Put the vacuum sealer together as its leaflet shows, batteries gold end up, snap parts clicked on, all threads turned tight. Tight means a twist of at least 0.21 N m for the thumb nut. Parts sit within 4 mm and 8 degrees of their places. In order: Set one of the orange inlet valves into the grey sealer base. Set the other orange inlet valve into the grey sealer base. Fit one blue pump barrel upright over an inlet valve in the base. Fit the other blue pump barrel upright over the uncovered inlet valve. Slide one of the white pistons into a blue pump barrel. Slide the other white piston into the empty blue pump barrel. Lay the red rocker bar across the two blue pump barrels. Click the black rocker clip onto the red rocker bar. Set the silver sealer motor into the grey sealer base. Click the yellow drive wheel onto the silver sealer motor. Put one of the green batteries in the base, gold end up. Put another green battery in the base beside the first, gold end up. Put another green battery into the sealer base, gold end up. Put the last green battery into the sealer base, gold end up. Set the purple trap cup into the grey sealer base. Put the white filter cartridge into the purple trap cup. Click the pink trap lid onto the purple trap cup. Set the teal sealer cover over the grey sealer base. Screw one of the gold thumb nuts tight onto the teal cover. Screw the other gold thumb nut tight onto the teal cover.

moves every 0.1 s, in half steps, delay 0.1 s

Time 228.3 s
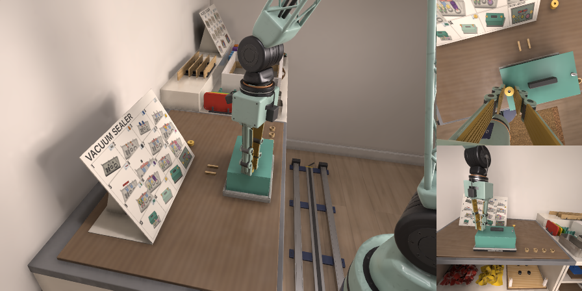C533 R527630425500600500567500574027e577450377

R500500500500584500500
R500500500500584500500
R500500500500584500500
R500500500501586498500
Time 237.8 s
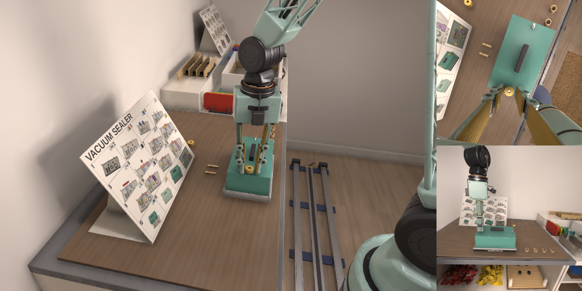C533 R527630425500600500599500516036e577450377

R500500500500464500500
hold
hold
hold
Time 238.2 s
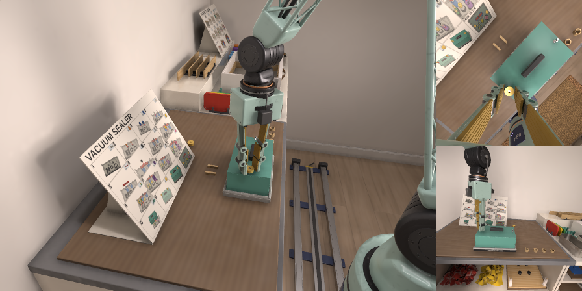C533 R527630425501600500592500539026e577450377

hold
hold
hold
R500500500500534500500
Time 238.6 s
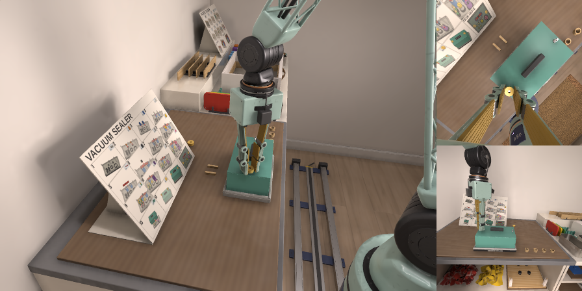C533 R527630425501600500592500539025e577450377

R500500500500566500500
R500500500502558501500
R500500500502526501500
R500500500500506500500
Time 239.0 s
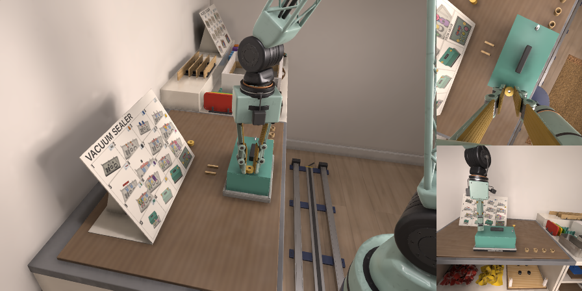C533 R527630425500600500600500505025e577450377

hold
hold
R500500500500524500500
R500500500500556500500
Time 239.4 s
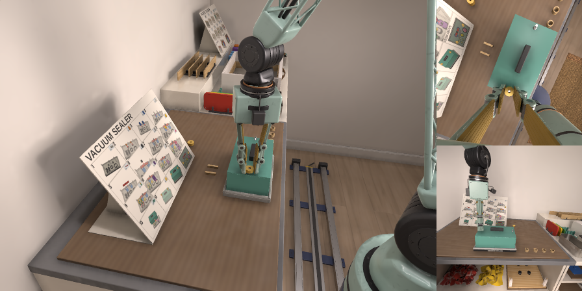C533 R527630425500600500600500503025e577450377

R500500500500562500500
R500500500500536500500
hold
hold
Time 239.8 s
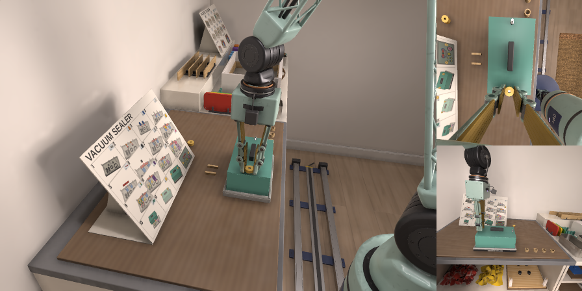C533 R527630425500600500595500470025e577450377

R500500500500534500500
R500500500500566500500
R500500500500558500500
R500500500500526500500
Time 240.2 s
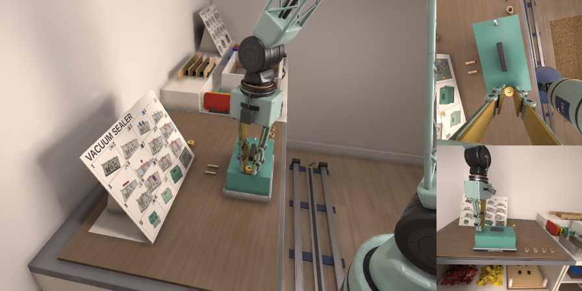C533 R527630425500600500581500441025e577450377

hold
hold
R500500500500534500500
R500500500501566498500
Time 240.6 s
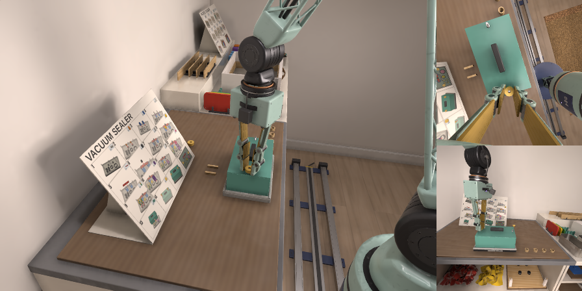C533 R527630425500600500574500433025e577450377

R500500500501558498500
R500500500500526500500
hold
hold
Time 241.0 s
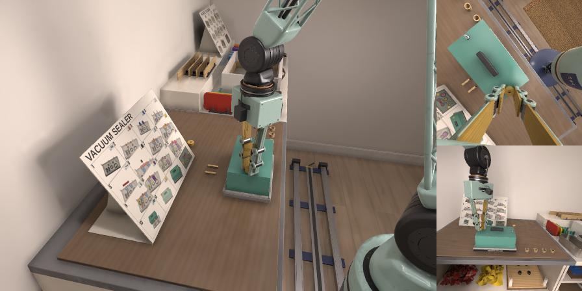C533 R527630425500600500554500416025e577450377

R500500500500532500500
R500500500500566500500
R500500500500558500500
R500500500500526500500
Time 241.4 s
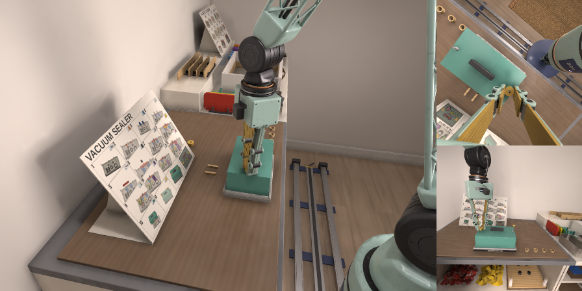C533 R527630425500600500524500403025e577450377

hold
hold
R500500500500534500500
R500500500500566500500
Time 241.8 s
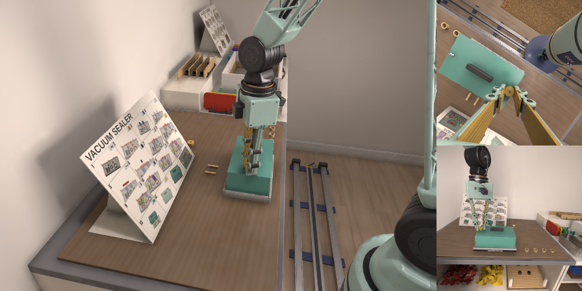C533 R527630425500600500514500401025e577450377

R500500500500558500500
R500500500501526498500
hold
R500500500500500500500
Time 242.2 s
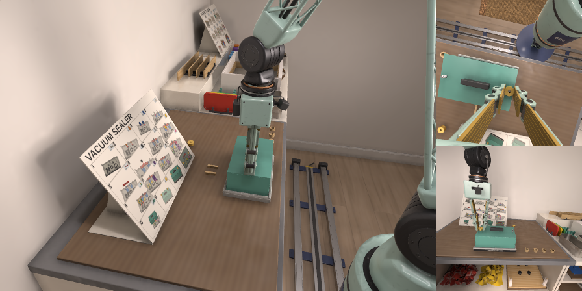C533 R527630425501600500487500401025e577450377

hold
hold
R500500500500534500500
R500500500500566500500
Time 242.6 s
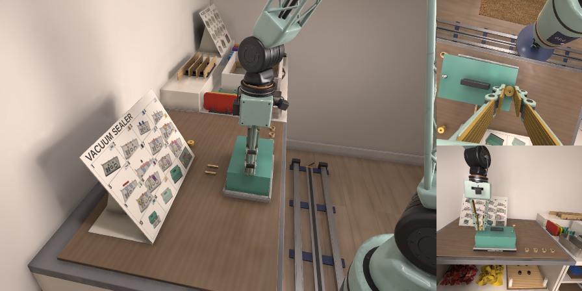C533 R527630425500600500479500402025e577450377

R500500500500558500500
R500500500500526500500
hold
hold
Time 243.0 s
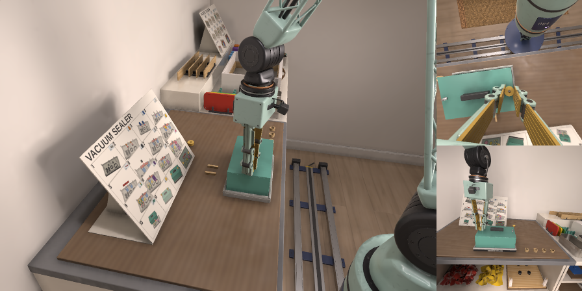C533 R527630425500600500454500411025e577450377

R500500500500500500511
hold
hold
hold
R500500500500490500500
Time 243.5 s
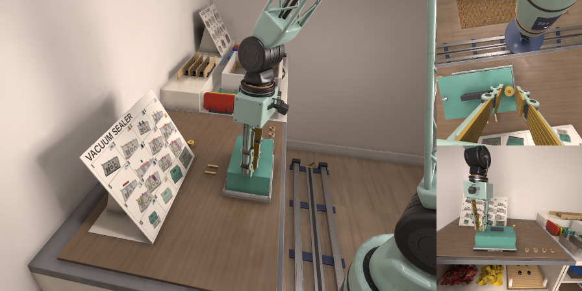C533 R527630425500600500454500411036e577450377

R500500500500460500500
R500500500500432500500
R500500500500418500500
R500500500500416500500
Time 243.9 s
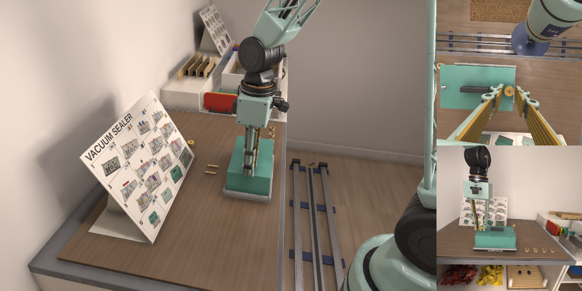C533 R527630425500600500486500401036e577450377

R500500500500416500500
R500500500500418500500
R500500500500418500500
R500500500500418500500
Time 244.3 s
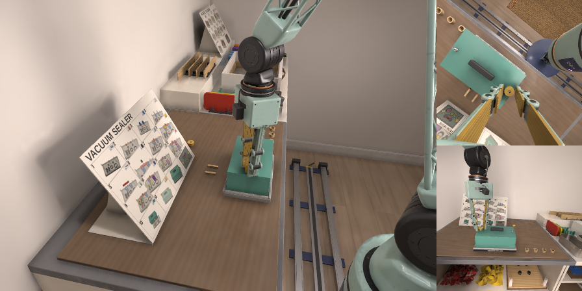C533 R527630425500600500545500411036e577450377

R500500500500418500500
R500500500500418500500
R500500500498418499500
R500500500498416499500
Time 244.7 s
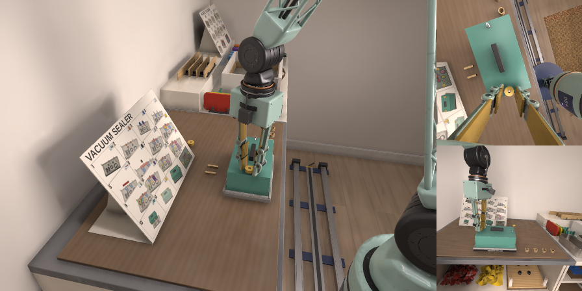C533 R527630425500600500584500445036e577450377

R500500500500418500500
R500500500500418500500
R500500500500418500479
R499500502500438500500
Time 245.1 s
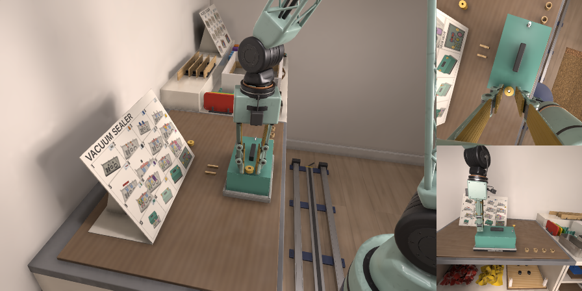C533 R527630425501600500599499510036e577450377

R500500500500470500500
hold
hold
hold
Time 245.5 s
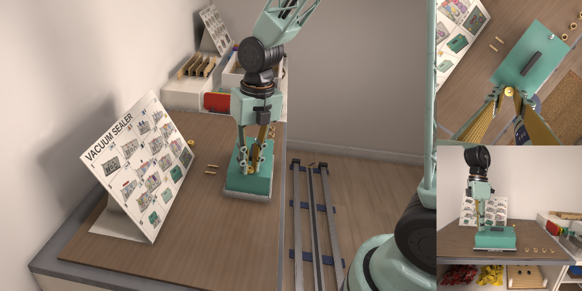C533 R527630425500600500595500531025e577450377

hold
hold
R500500500500534500500
R500500500500568500500
R500500500500560500500
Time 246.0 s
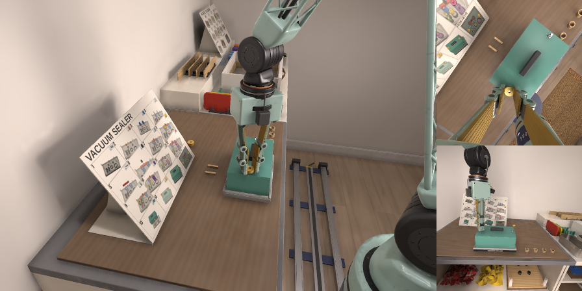C533 R527630425500600500599500515025e577450377

R500500500500526500500
hold
hold
R500500500500534500500
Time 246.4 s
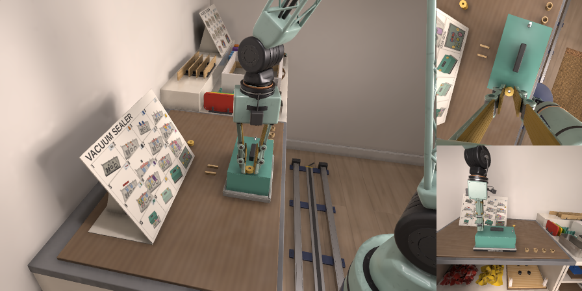C533 R527630425500600500600500496025e577450377

R500500500500566500500
R500500500500558500500
R500500500500526500500
hold
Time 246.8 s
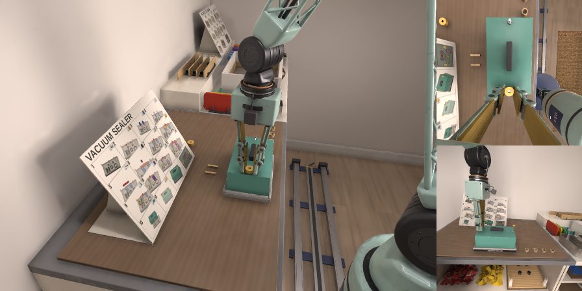C533 R527630425500600500593500462025e577450377

hold
R500500500500532500500
R500500500500566500500
R500500500500558500500
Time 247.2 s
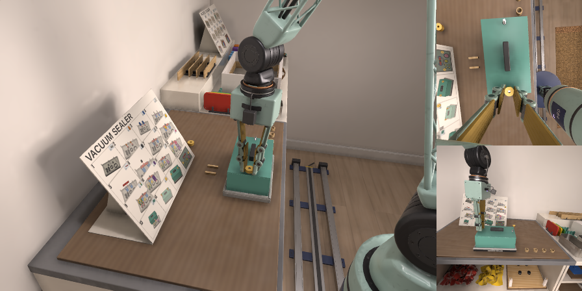C533 R527630425500600500585500448025e577450377

R500500500500526500500
hold
hold
R500500500500534500500
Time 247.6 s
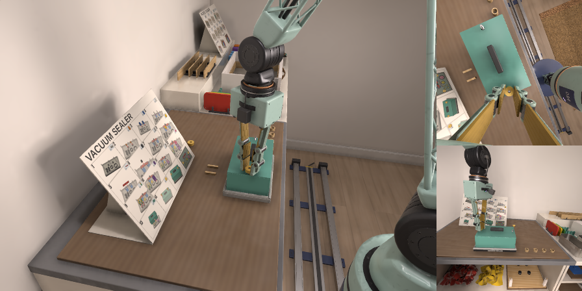C533 R527630425500600500574500433025e577450377

R500500500500566500500
R500500500500558500500
R500500500500526500500
hold
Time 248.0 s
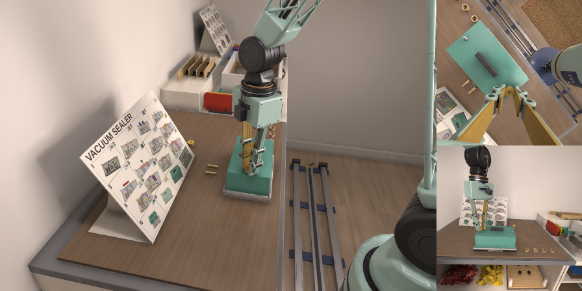C533 R527630425500600500549500413025e577450377

hold
R500500500500534500500
R500500500501566498500
R500500500501558498500
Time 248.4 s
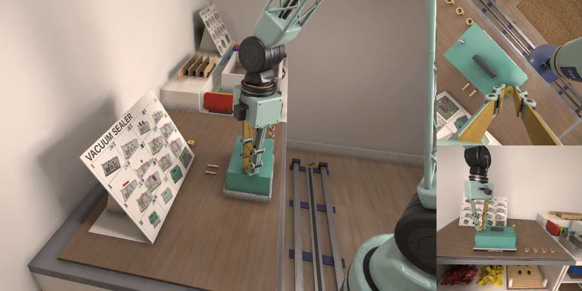C533 R527631425500600500531500405025e577450377

R500500500500526500500
hold
hold
R500500500500532500500
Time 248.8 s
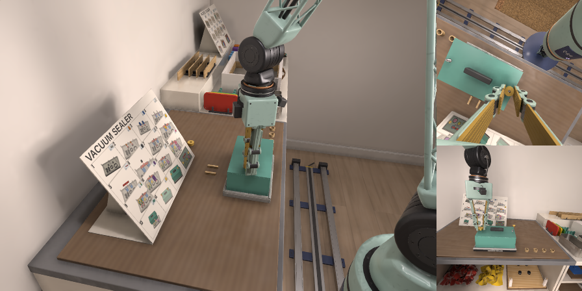C533 R527631425500600500513500401025e577450377

R500500500500566500500
R500500500500560500500
hold
hold
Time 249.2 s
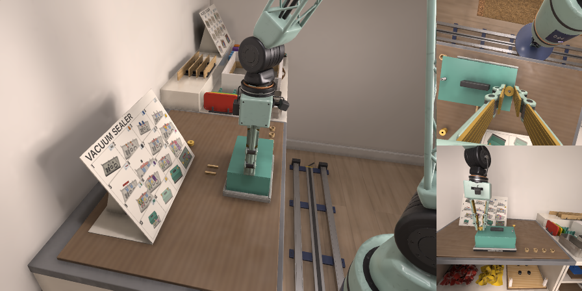C533 R527631425500600500481500402025e577450377

hold
R500500500500534500500
R500500500500566500500
R500500500500558500500
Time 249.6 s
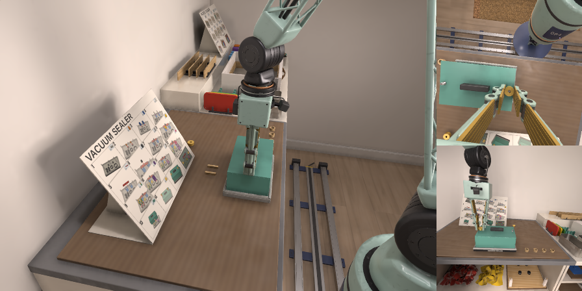C533 R527631425500600500471500404025e577450377

R500500500501526498500
hold
hold
R500500500500500500511
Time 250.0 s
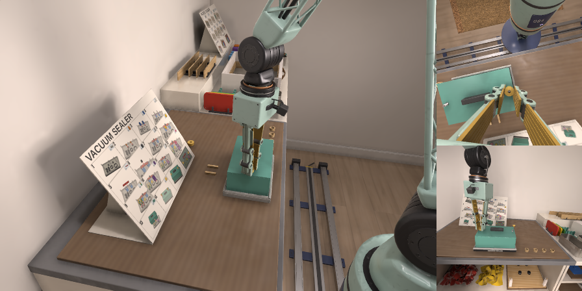C533 R527631425500600500447500416025e577450377

hold
hold
hold
hold
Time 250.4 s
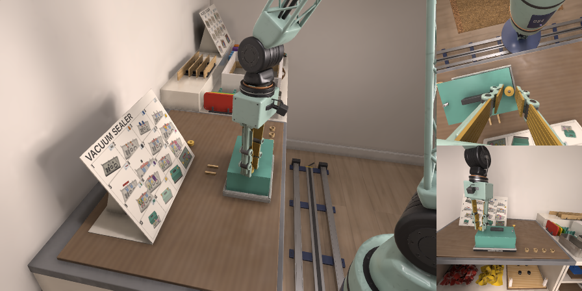C533 R527631425500600500446500416036e577450377

R500500500500476500500
R500500500500444500500
R500500500500422500500
R500500500500416500500
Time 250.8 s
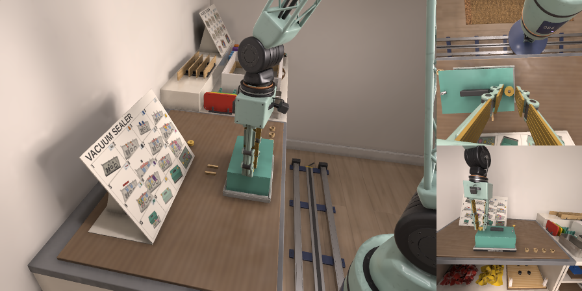C533 R527631425501600500470500405036e577450377

R500500500499416502500
R500500500499418502500
R500500500500418500500
R500500500500418500500
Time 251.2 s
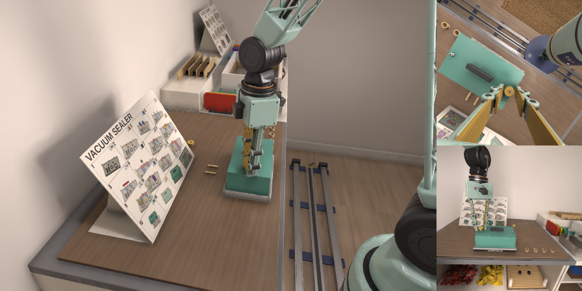C533 R527631425500600500537500407036e577450377

R500500500500418500500
R500500500500418500500
R498500499500418500500
R500500500500418500500
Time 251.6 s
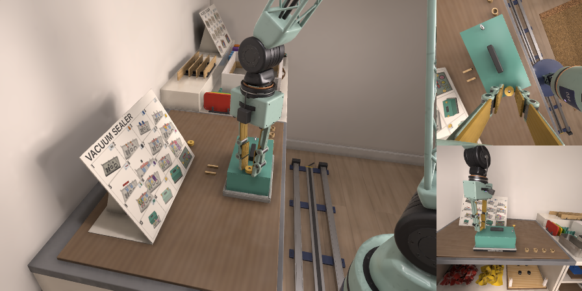C533 R527631425500600500583500445036e577450377

R500500500500418500500
R500500500500418500500
R500500500500418500500
R500500500498424499479
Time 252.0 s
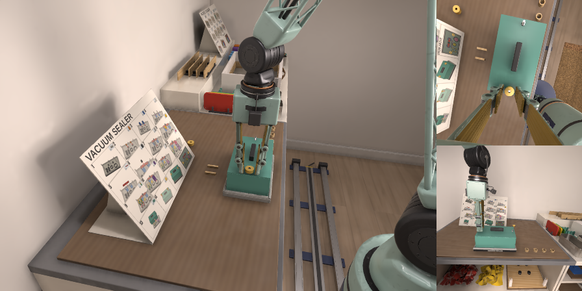C533 R527631425500600500600500494036e577450377

R500500500500454500500
R499502502500484500500
hold
R500500500
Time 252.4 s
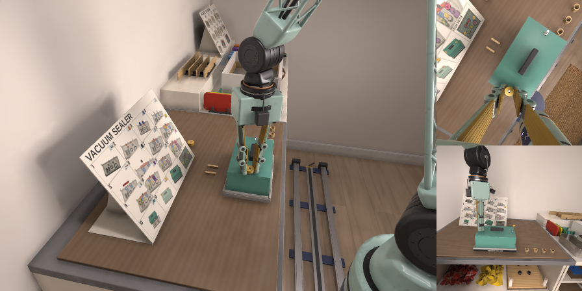C533 R527631425500600500598500522025e577450377

hold
hold
hold
R500500500500534500500
R500500500500566500500
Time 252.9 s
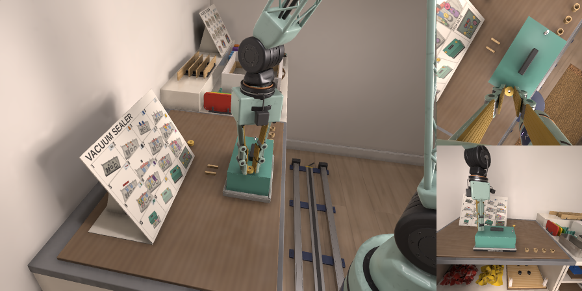C533 R527631425500600500598500520025e577450377

R500500500500558500500
R500500500500526500500
hold
hold
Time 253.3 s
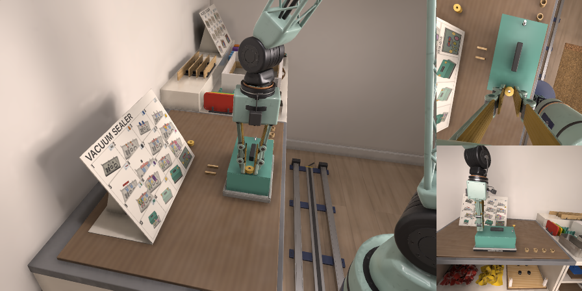C533 R527631425500600500599500487025e577450377

R500500500500534500500
R500500500500566500500
R500500500500558500500
R500500500500526500500
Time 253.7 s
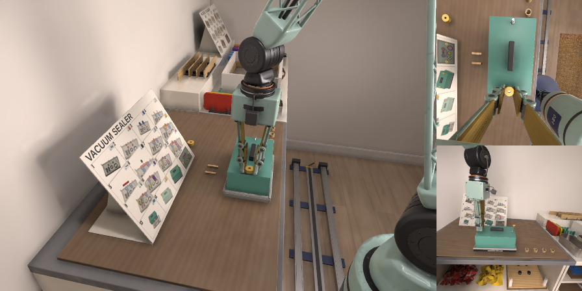C533 R527631425500600500591500459025e577450377

hold
hold
R500500500500534500500
R500500500501566498500
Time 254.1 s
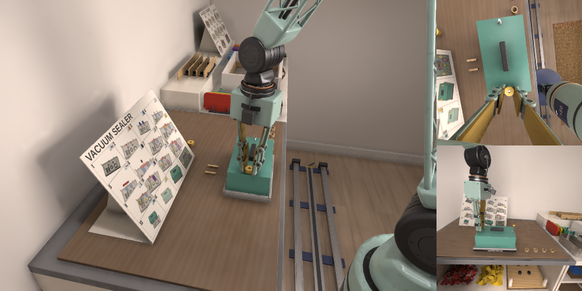C533 R527631425500600500589500454025e577450377

R500500500501558498500
R500500500500526500500
hold
hold
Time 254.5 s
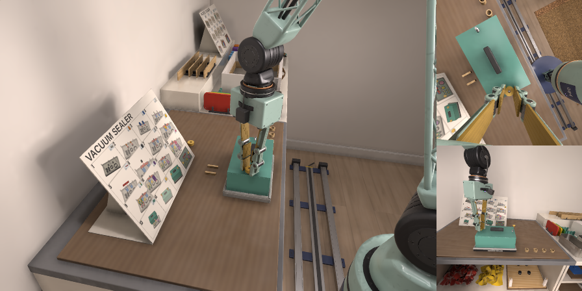C533 R527631425500600500568500426025e577450377

R500500500500534500500
R500500500500566500500
R500500500500558500500
R500500500500526500500
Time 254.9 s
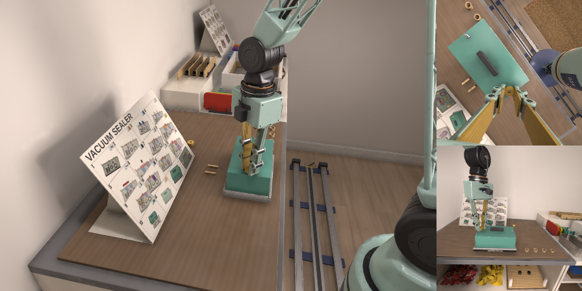C533 R527631425500600500543500410025e577450377

hold
hold
R500500500500532500500
R500500500500566500500
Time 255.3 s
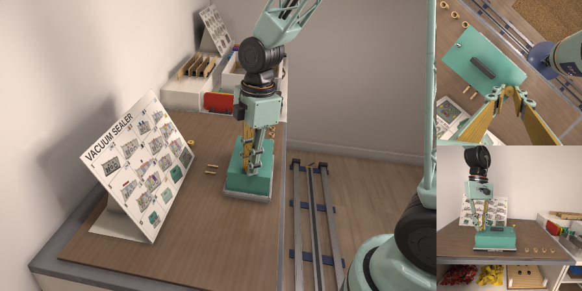C533 R527631425500600500537500407025e577450377

R500500500500558500500
R500500500500526500500
hold
hold
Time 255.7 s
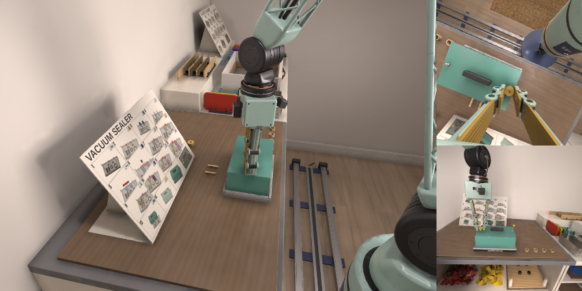C533 R527631425500600500506500400025e577450377

R500500500500514500500
R500500500500524500500
R500500500500518500500
hold
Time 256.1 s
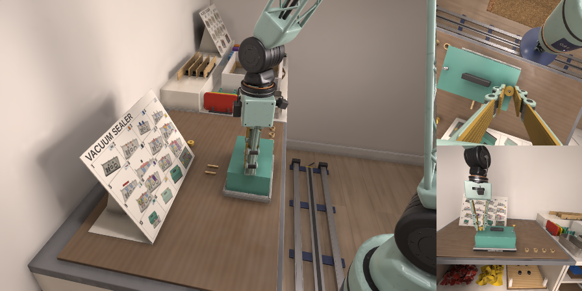C533 R527631425500600500496500400025e577450377

hold
R500500500500504500512
hold
hold
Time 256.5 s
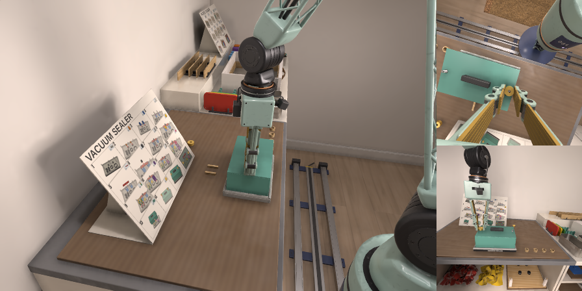C533 R527631425500600500495500400036e577450377

hold
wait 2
R500486500
R500472500500498500500
R497462503500492500500
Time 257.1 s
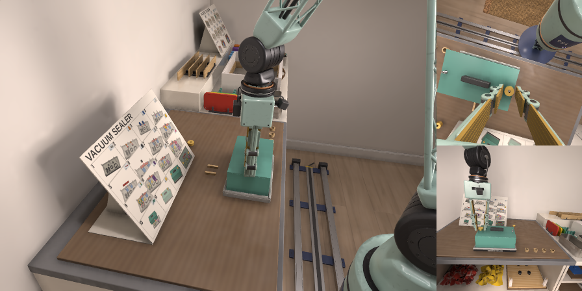C533 R527629425500600500494500400037e579450375

R492466512500482500507
R478478531500462500500
R464490550498442499500
R457502560499428498500
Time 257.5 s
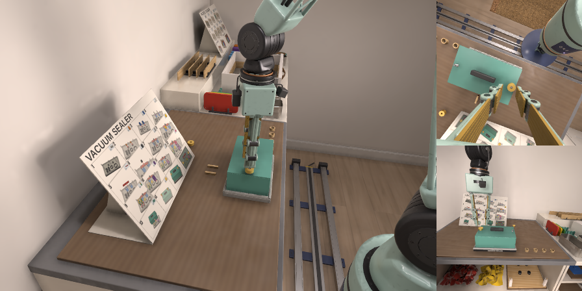C533 R524623429499600500514500401044e579450376

R461504559501424498500
R464506552502424501500
R465506548501424502500
R467506547501424502500
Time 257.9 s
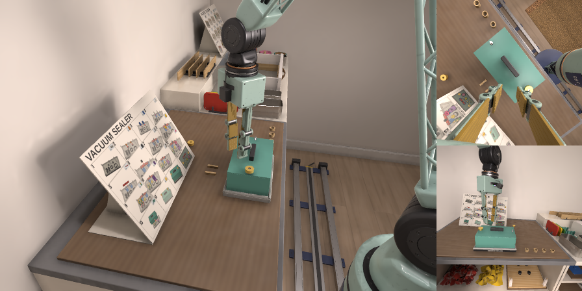C533 R516623441501600499564498423044e571454385

R470506545501422502500
R470506543501422502500
R471506541501424502500
R471504541503424503500
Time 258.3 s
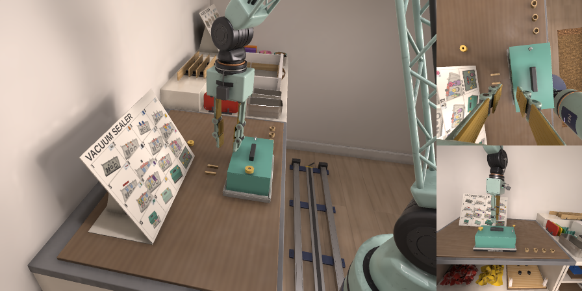C533 R509625450501600499595499469044e566457391

R473504540504424501500
R474504538502424501500
R471506539501424502500
R474506538501422502500
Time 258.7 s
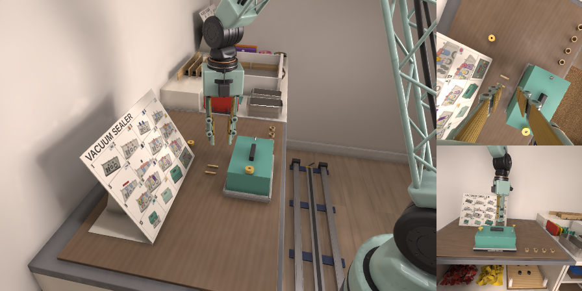C533 R504625457501600499598499517044e563460395

R475504536502422501500
R472504538502424501500
R472506538501424502500
R474506538501424502500
